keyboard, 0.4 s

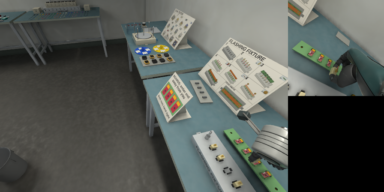R 401 484 165, 1 100 0, 98 -1 22, 10, tips 15 29 124, 16 63 126, 7 45 63, -10 43 56, -22 41 51. Base. Camera 596, 0 71 70, 100 0 0

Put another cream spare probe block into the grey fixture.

> a67 f1 s16 q1 x10
